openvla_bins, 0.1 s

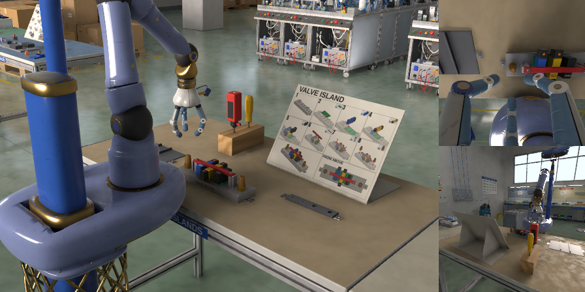R -105 -50 1695, -1 93 37, 25 36 -90, 49, tips 0 -33 147, 28 16 147, -28 16 147. Base. Camera 716, 0 -93 -36

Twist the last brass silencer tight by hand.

128 113 122 128 128 128 89 128 128 128 128 128 128 128 128 128 128 128 128
